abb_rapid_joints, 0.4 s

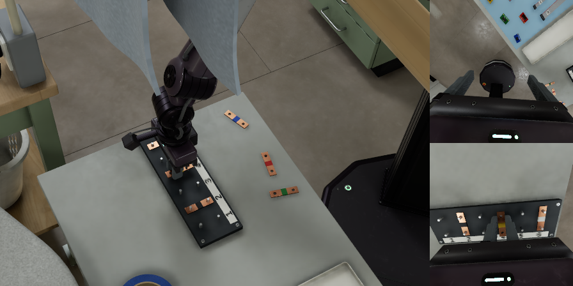R joints -46 131 -25 91 -10 26 -12, 365 -577 38, 1 0 -100, -71 -71 -1, 15. L joints 122 3 -108 74 -84 35 158, 512 -16 309, 0 0 -100, 0 -100 0, 110. Torso joints 738. Camera 1119 -309 1278, -56 -14 -82, -28 96 3
T_ROB_R: MoveAbsJ [-46.0,131.4,-25.3,91.1,-10.0,25.8,-12.3], vmax, fine, tool0;
T_ROB_R: g_MoveTo 14.6;
T_ROB_L: MoveAbsJ [122.2,2.6,-108.5,73.7,-83.8,35.3,157.7], vmax, fine, tool0;
T_ROB_L: g_MoveTo 110.0;
Set_torso [738.0];

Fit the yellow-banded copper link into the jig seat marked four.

T_ROB_R: MoveAbsJ [-47.1,131.1,-24.4,90.6,-9.9,25.5,-12.2], vmax, fine, tool0;
T_ROB_R: g_MoveTo 0.2;
